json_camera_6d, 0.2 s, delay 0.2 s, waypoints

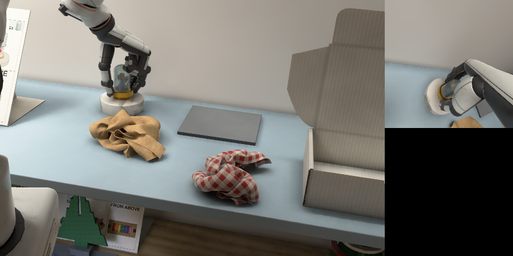R -195 -113 1349, -8 91 41, 71 -24 66, 52, tips 22 30 176, 34 104 178, 9 104 178, -14 61 80, -31 59 72. Camera 531, 6 -91 -41
{"arm": {"position": [-0.195, -0.113, 1.349], "rotation": [-0.698, -0.344, 0.628, 0.712, -0.236, 0.662], "gripper": 0.052, "thumb": [0.022, 0.030, 0.176], "index": [0.034, 0.104, 0.178], "middle": [0.009, 0.104, 0.178], "ring": [-0.014, 0.061, 0.080], "little": [-0.031, 0.059, 0.072]}}

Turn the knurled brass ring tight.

{"arm": {"position": [-0.194, -0.112, 1.349], "rotation": [-0.233, -0.412, 0.881, 0.970, -0.038, 0.239], "gripper": 0.037, "thumb": [0.022, 0.032, 0.177], "index": [0.034, 0.102, 0.178], "middle": [0.009, 0.102, 0.178], "ring": [-0.014, 0.062, 0.079], "little": [-0.030, 0.059, 0.072]}}
